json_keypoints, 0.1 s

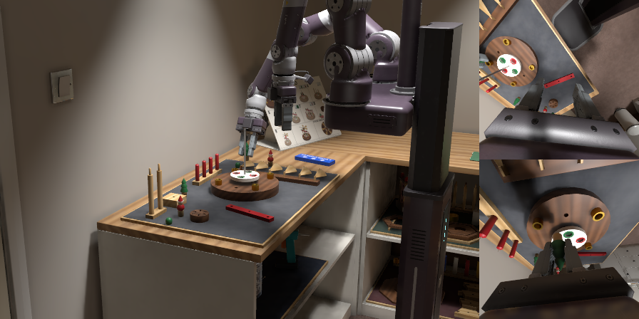R 498 -102 127, -1 47 -88, -100 -5 -2, 25. L 287 83 290, 0 0 -100, -67 75 0, 57. Base. Camera -410 1840 728, 42 -87 -28, -90 -43 0
{"right": {"points": [498.5, -158.4, 233.1, 519.8, -101.1, 127.5, 475.3, -103.3, 126.7]}, "left": {"points": [287.4, 83.8, 410.2, 261.8, 112.1, 290.1, 313.1, 54.6, 290.3]}, "base": [0.0, 0.0, 0.000]}

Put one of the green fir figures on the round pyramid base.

{"right": {"points": [487.4, -127.1, 229.9, 484.6, -69.4, 124.3, 465.2, -74.0, 124.2]}, "left": {"points": [287.3, 84.0, 410.2, 261.8, 112.2, 290.1, 313.0, 54.7, 290.4]}, "base": [0.1, 0.1, 0.000]}
